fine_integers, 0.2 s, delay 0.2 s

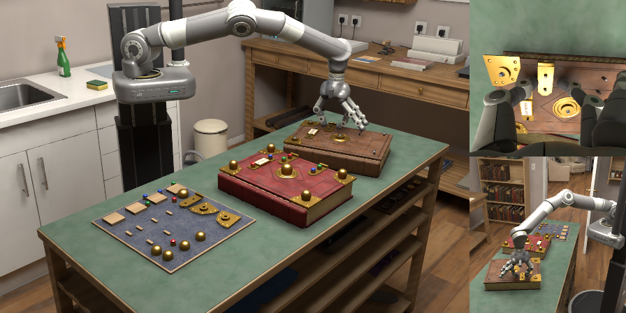R 268 692 955, -1 0 -100, 68 73 -1, 36, tips 0 -31 176, 30 124 157, 0 29 178, -30 124 158. Base. Camera 1832 -203 1616, -87 27 -42, 30 95 0
26757,69155,95452,-11520,-29194,103,3631,0,-3086,17574,3034,12441,15719,0,2875,17758,-3034,12404,15758,0,0,0

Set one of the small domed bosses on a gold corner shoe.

27937,67550,98883,-11262,-29299,112,3678,0,-3144,17566,3034,12500,15665,0,2974,17746,-3034,12485,15726,-1,0,0
